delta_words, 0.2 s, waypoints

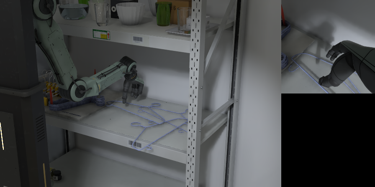R -63 832 2201, -19 98 11, 51 0 86, 76, tips 19 9 149, 31 104 150, 8 104 150, -14 48 79. Base. Camera 901, 0 35 94, 100 1 0

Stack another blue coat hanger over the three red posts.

R right 1 down 6 away 3 tipnear 2 tipright 2 open 19t500489500i500510500m500511500r500500500 B500500500
